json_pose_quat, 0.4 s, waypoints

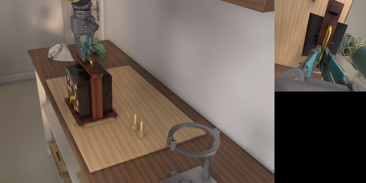R 596 71 1101, 0 1 -100, -98 -22 0, 9. Base. Camera 524 -967 1517, 23 84 -49, 97 -25 4
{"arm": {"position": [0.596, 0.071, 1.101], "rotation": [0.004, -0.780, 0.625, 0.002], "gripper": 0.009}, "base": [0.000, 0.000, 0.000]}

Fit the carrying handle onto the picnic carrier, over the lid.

{"arm": {"position": [0.596, 0.070, 1.099], "rotation": [0.003, -0.780, 0.625, 0.001], "gripper": 0.000}}
